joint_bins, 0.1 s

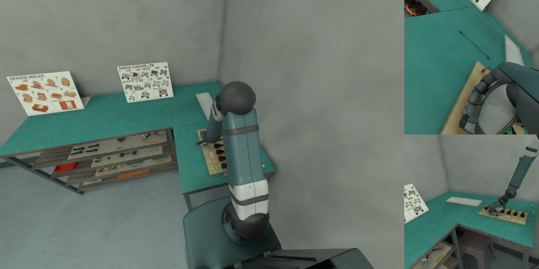R joints 1 35 126 -19 2, 557 4 10, 2 2 -100, 100 -5 2, 0, tips 18 36 106, 19 54 108, 6 45 64. Torso joints 618. Base. Head -14 49. Camera 16 154 746, 64 -16 -75, -25 -97 0

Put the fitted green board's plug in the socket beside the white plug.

128 128 128 129 128 11 128 126 129 128 130 128 128 128 130 128 128 128 128 128 128
